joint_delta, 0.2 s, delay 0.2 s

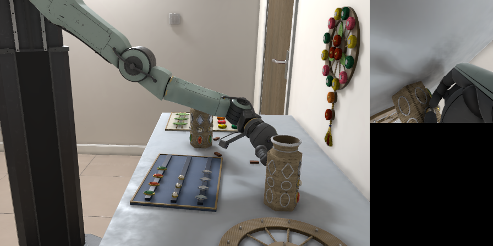R joints -51 46 27 -75 -51 -21, 714 430 68, 81 -59 -5, 47 69 -56, 2, tips 23 40 129, 25 69 131, 8 54 76, -14 51 68. Torso joints 644. Camera 1261 -188 431, -82 50 -29, 52 85 1

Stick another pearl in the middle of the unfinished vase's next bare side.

R503505490496504506498t501506497i501494497m500500500r500500500
